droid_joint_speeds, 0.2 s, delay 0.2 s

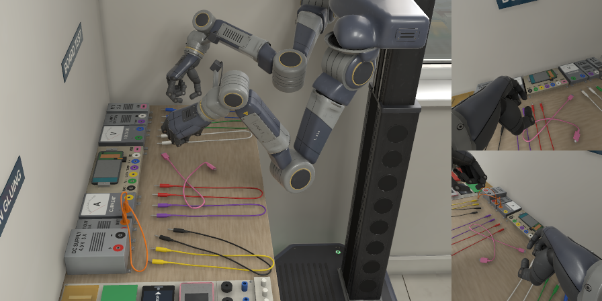R joints -61 72 82 101 -32 -97 -48, 486 -10 163, -18 33 -93, 90 44 -2, 12, tips 17 28 106, 18 66 108, 6 43 74, -10 40 66, -21 39 60. L joints 29 33 -8 112 35 -106 16, 488 234 198, 5 -44 -90, -99 -11 0, 7, tips 17 -31 107, 18 -62 108, 7 -44 74, -10 -40 66, -22 -39 60. Torso joints 615. Base. Camera 422 1518 999, -3 -83 -55, -100 3 1

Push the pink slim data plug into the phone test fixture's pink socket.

[0.08, -0.23, 0.40, -0.52, 0.37, 0.02, -0.27, 0.88, 0.000, 0.000, 0.000, 0.000, 0.000, 0.000, 0.000, 0.000, 0.000, 0.000, 0.000, 0.000, 0.000, 0.000, 0.000, 0.01, -0.19, 0.31, 0.12, 0.01, 0.37, 0.56, 0.93, 0.000, 0.000, 0.000, 0.000, 0.000, 0.000, 0.000, 0.000, 0.000, 0.000, 0.000, 0.000, 0.000, 0.000, 0.000, 0.002, 0.000, 0.000, 0.00]
